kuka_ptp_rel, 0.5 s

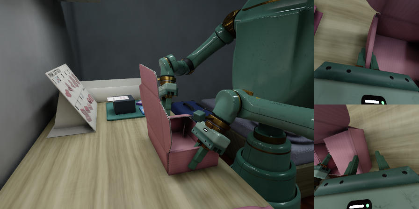R joints 43 34 -54 106 81 -94 84, 452 -105 85, 17 34 -92, 0 -94 -35, 50. L joints 26 33 -53 110 35 -90 85, 458 163 26, 55 0 -83, 1 -100 1, 9. Torso joints 371. Base. Camera 672 586 355, -25 -92 -30, -97 26 -1

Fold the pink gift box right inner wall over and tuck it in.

R: PTP_REL {A1 -1.65, A2 2.97, A3 2.43, A4 0.15, A5 2.16, A6 3.60, A7 -4.88}
R: GRIP(35.5)
L: PTP_REL {A1 0.01, A2 -0.17, A3 -0.06, A4 0.02, A5 -0.05, A6 -0.28, A7 0.11}
L: GRIP(5.1)
SET_base({forward 0.0, left 0.3, turn_left 0.06})
